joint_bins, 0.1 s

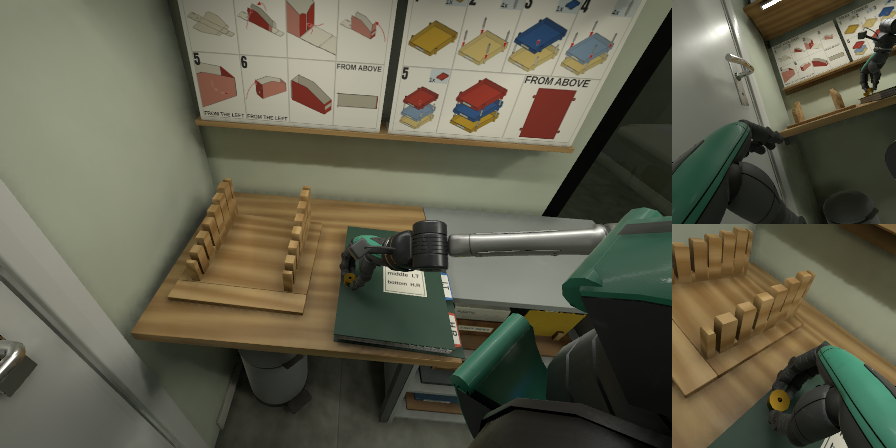R joints 102 102 -129 131 -151 39 -97, 387 -343 873, 13 24 -96, 94 -35 4, 17, tips 14 30 124, 24 63 125, 6 62 125, -10 43 56, -22 42 50. L joints -48 14 15 105 134 -62 -110, 218 199 780, 44 -68 -59, -62 25 -75, 96, tips 15 12 123, 21 -106 124, 4 -106 125, -13 -107 122, -28 -104 102. Torso joints 289. Base. Head -38 36. Camera 104 -54 1354, 59 -49 -64, -61 -79 5

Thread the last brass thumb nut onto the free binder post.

128 128 128 128 128 128 128 4 128 128 128 128 128 128 128 128 128 128 128 128 128 128 128 128 128 128 128 128 128 128 255 128 128 128 128 128 128 128 128 128 128 128 128 128 128 128 128 128 128 128 128 128
